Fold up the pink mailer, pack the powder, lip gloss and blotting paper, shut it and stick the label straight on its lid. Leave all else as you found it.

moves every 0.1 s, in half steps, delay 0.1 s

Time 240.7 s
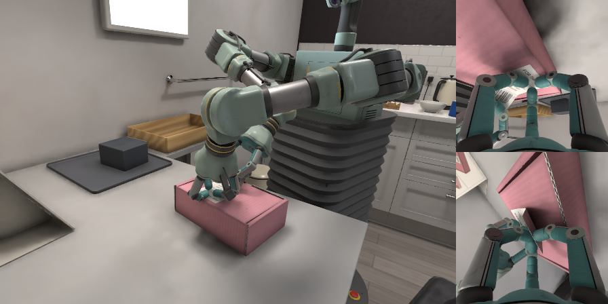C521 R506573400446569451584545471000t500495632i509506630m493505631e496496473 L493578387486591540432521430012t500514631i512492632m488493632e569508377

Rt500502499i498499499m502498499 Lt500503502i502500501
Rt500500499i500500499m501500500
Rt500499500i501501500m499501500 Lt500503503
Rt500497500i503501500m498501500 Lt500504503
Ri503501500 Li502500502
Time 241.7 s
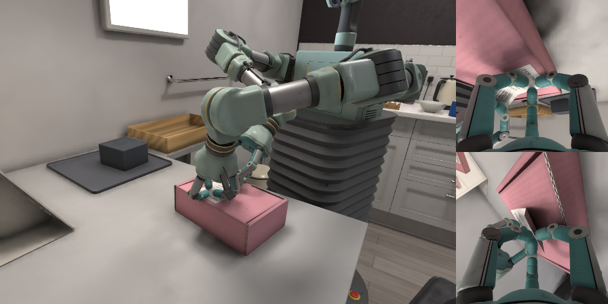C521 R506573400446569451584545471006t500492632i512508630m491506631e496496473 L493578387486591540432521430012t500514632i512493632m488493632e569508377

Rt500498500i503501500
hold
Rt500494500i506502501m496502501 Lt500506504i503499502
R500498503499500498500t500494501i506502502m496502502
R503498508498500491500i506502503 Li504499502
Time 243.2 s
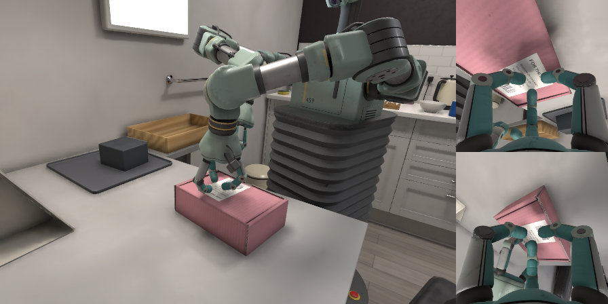C521 R500564416477594474596517477019t500483632i516509633m485509632e484492491 L497576392496599514434507426026t500524635i518490634m484491633e568496380

R420456554516500485500 L515524516477500493500
R421458551517500487500 L510516507t500499499
R421458551517500487500 L508490507
R422458553517500487500 L519474518
R423456554516500485500 L537472542e514466499
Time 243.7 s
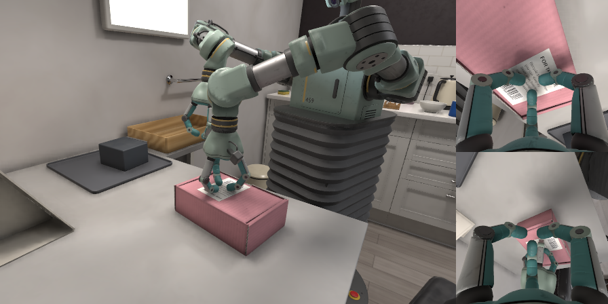C521 R483555428488598486597509479018t500483632i515509632m485509632e480487504 L500578395500600500434500425024t500520633i517490633m483490633e565491385

R437464546513500487500 L545490549
R462476529 L535510539
L519522521
L508524507
R502498499501500502500 L506500501
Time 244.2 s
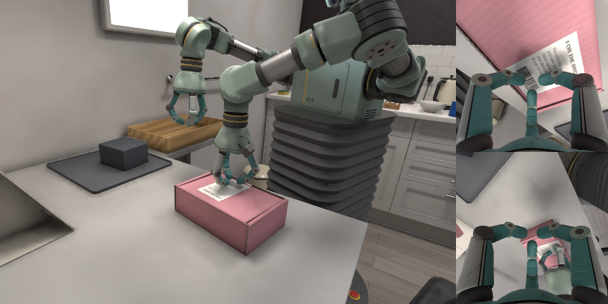C521 R473550436495600493598504479018t500483632i515509632m485509632e479484510 L506578402500600500434499425024t500520633i517490633m483490633e567487384

L506458498
L519424485
L542414465
L566422441
L585432424
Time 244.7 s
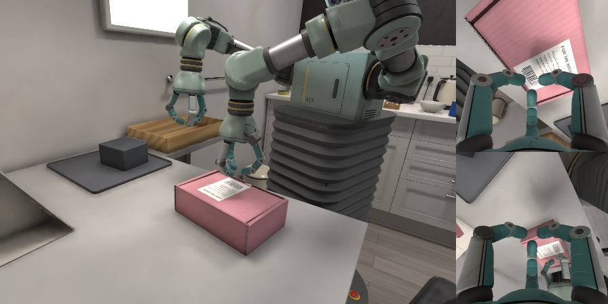C521 R473550435494600493598504479018t500483632i515509632m485509632e479484510 L510568399500600500434499425024t500520633i517490633m483490633e571482383

L594440415
L597444413e606486448
L598446414e609494451
L598444414e610506453
L580454430e588506467
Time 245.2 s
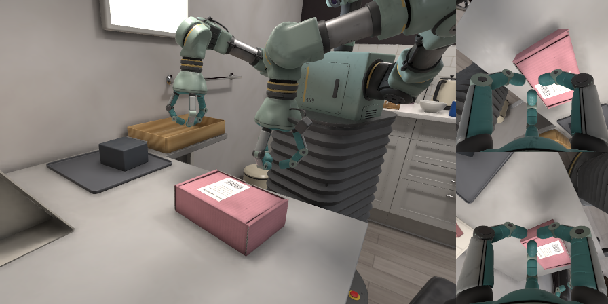C521 R473550435494600493598504479018t500483632i515509632m485509632e479484510 L529556380499600500434500425024t500520633i517490633m483490633e594475372

L551470458
hold
hold
hold
hold
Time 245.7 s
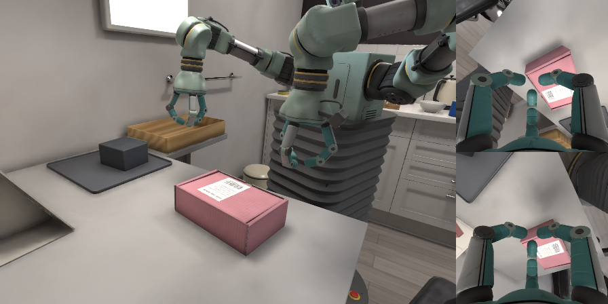C521 R473550435494600493598504479018t500483632i515509632m485509632e479484510 L537551373500600500434500425024t500520633i517490633m483490633e606475367

hold
hold
R504498502
L504496502
hold
hold
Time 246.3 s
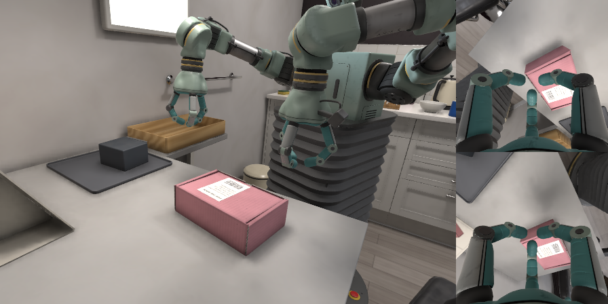C521 R474550435494600493598505479018t500483632i515509632m485509632e479484510 L537551373500600500434500425024t500520633i517490633m483490633e606475367

hold
L470520533500516500500
L438540560498532501500
L412558586496546501500
L404562592496548501500
